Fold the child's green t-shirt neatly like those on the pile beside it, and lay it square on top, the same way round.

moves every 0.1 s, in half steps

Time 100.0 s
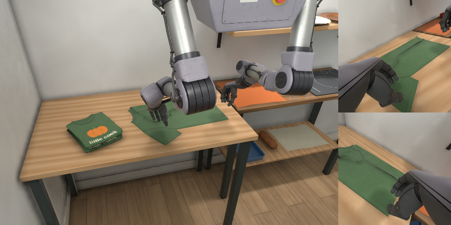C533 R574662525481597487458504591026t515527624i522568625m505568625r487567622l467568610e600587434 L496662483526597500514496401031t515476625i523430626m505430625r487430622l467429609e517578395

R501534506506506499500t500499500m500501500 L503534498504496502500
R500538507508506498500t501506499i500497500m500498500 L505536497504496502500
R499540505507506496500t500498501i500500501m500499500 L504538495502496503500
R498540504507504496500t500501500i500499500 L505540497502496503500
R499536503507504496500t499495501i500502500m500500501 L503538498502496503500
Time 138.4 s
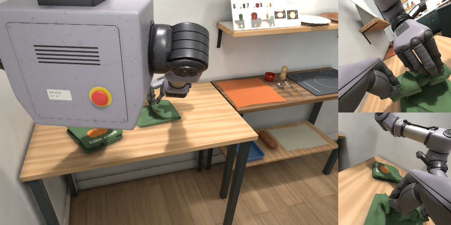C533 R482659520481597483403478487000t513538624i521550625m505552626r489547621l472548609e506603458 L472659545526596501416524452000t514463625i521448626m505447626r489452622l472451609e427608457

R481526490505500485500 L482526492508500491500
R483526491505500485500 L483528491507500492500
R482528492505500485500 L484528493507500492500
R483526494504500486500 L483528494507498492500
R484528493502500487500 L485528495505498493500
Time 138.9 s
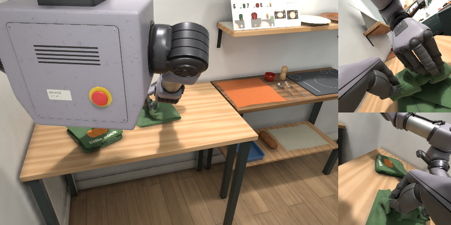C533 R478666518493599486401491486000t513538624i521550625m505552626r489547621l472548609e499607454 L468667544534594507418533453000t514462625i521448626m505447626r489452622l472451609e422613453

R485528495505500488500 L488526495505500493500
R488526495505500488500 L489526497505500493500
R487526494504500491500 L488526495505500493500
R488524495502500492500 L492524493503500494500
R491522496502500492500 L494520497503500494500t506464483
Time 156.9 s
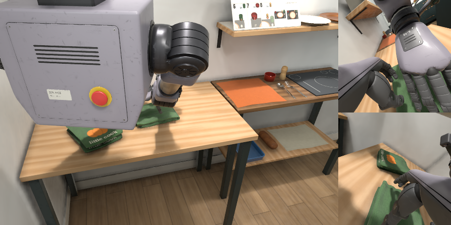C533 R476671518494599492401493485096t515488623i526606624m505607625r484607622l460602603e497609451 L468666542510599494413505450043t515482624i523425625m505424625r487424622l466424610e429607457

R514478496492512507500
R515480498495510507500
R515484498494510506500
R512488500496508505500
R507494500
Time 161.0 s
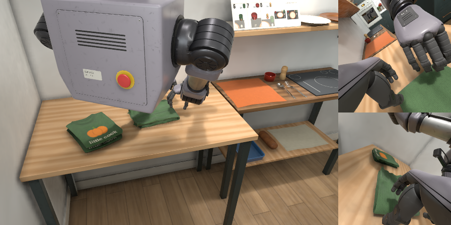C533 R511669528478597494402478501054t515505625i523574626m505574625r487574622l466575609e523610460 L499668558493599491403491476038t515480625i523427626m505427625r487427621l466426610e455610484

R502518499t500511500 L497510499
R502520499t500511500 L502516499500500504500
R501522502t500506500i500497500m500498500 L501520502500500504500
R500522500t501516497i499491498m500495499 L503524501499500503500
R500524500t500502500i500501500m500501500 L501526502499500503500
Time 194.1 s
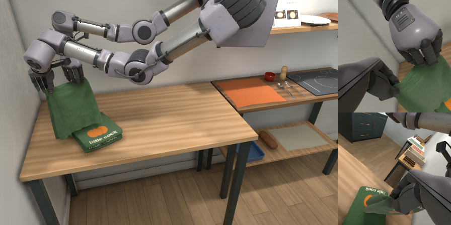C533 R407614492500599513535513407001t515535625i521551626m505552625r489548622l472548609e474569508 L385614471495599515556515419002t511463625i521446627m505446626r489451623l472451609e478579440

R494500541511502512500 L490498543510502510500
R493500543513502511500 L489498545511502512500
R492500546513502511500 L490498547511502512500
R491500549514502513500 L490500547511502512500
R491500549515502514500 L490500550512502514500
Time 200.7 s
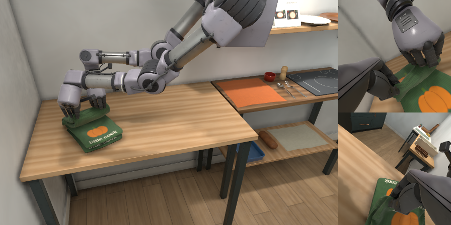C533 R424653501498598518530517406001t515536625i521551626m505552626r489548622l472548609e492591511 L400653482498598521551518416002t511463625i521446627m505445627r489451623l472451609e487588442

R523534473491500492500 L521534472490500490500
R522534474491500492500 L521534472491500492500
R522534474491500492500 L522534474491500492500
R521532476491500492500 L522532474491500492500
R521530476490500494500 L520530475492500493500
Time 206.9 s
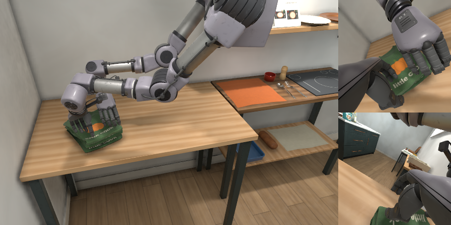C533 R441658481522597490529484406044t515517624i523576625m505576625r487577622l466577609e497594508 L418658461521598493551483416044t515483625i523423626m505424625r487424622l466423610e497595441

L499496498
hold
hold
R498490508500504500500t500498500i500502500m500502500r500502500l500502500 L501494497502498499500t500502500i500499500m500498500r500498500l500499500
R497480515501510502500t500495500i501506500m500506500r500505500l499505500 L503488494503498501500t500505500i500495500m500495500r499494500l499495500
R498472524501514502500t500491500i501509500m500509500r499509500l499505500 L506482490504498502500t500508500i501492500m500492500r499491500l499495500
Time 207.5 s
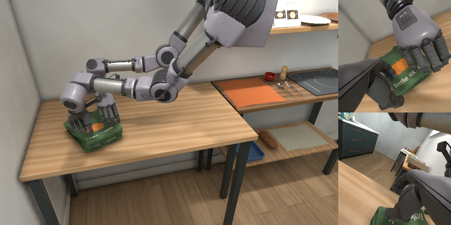C533 R441656483521597490526484405048t515516624i523578625m505578625r486579622l465579609e498595509 L418657460521598494552484416048t515484625i523422626m505422625r486422622l465421610e497596440

R497468527501516502500t500489500i501510500m500511500r499510500l498509500 L506480487504498502500t500511500i501490500m500490500r499490500l498493500
R494464534501520502500t500488500i501511500m500511500r499511500l498509499 L504476484505498504500t500511500i501489500m500489500r499489500l498490498
R493462536502522503500t500488500i501511500m500511500r499511500l498510498 L504476484505498504500t500512500i501489500m500489500r499489500l498489497
R494464541502524503500t500489500i501511500m500511500r499511500l498509496 L508474482506496503500t500512500i501489500m500489500r499489500l498489496
R492464542502524503500t500489500i501509501m500511500r499511500 L508474477506496503500t500512499i501491500m500489500r499490500l498491496
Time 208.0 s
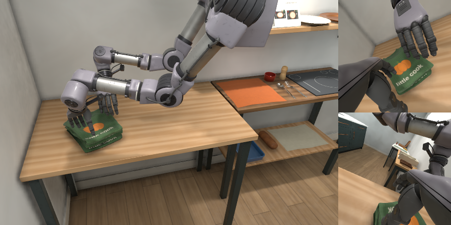C533 R440647491517598488509486401083t515498625i525596625m505596625r485596622l462593607e505601514 L419651457518598499554489417081t515502625i525405626m505405625r485405622l462407607e501599438

R489466545502528503500t500490498i501510499m500511500r499510500l498509496 L507470475507496505500t500510498i501491499m500489500r499492500l498492496
R489470548504532502500l499505498 L508470474506496506500t500507499i501493499m500492500r499493500l499494497
R488474551504534500500r500504500 L510472473505494504500r500495500
R486476552506534499500t500498500l500501499 L511474471502494503500
R483476551507534500500 L508472470502494503500
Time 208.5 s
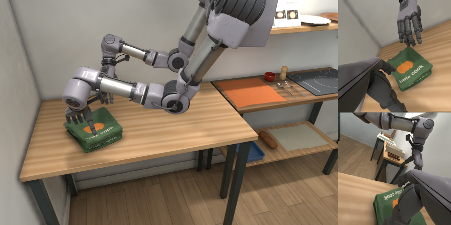C533 R437640502512598487485489402096t515488623i526603625m505606626r484606622l460601604e511605523 L421644451513599504558495419096t515512623i526396625m505394626r484394622l460398603e506603433

R483478551507536500500 L510472469499494503500
R482478552507536500500 L510476466499492503500
R483482551506534499500 L510478469501492502500
R484484548506532499500 L510478469501494502500
R483486547507530500500 L508480470499494503500
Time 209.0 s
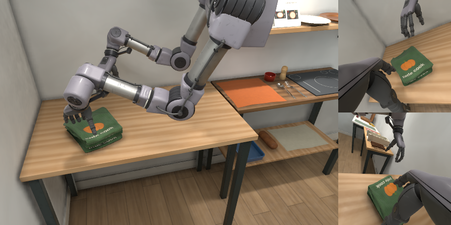C533 R432634517509599490452495412096t515488623i526603625m505606626r484607622l461599605e514606532 L424637442510599505563498423096t515512623i526396625m505394626r484394622l460398603e510605428

R484490544507528500500 L507482473499494503500
R484492540504526500500 L507484473501496502500
R485496534504522500500 L508486474501496502500
R486496531504520500500 L508488477499496503500
R488498528504518500500 L505490481499496503500
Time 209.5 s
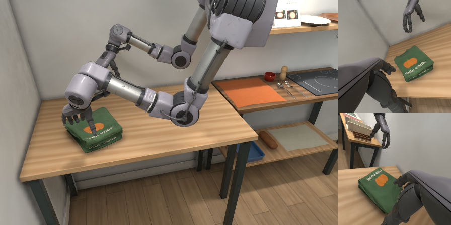C533 R428632526507599492435499424096t515488623i526603625m505606626r484607622l461599605e515606537 L426633436508600506567499425096t515512623i526396625m505394626r484394622l460398603e513607422

R489498525503516501500 L504492484
R494500513
hold
hold
hold
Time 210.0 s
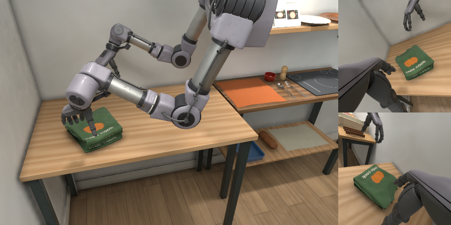C533 R427632530506600493429500430096t515488623i526603625m505606626r484607622l461599605e515606539 L426632433507600506568500426096t515512623i526396625m505394626r484394622l460398603e513607420

hold
hold
hold
hold
hold
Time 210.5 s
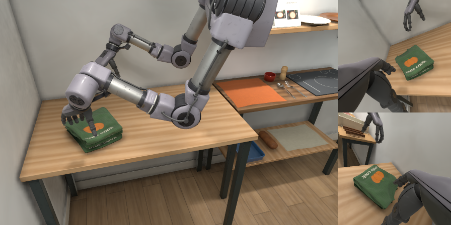C533 R427632530506600493429500430096t515488623i526603625m505606626r484607622l461599605e515606539 L426632433507600505568500426096t515512623i526396625m505394626r484394622l460398603e513607420

done
